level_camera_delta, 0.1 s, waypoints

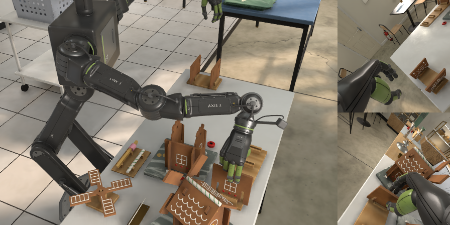R 209 826 787, 1 100 -1, -46 0 -89, 26, tips 15 26 125, 24 67 125, 6 67 125, -10 40 66, -21 39 59. L 190 668 1623, 1 100 1, -77 0 64, 30, tips 15 -24 124, 24 -70 126, 6 -69 125, -10 -40 66, -21 -39 60. Base. Camera 954, 0 60 80, 100 0 0

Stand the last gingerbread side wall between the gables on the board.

R500499500500501500494t500506500i500497501m500495500r500500500l500500501 L501500501500501500501t500500500i500500500m500500500r500500500l500500500 B500500500
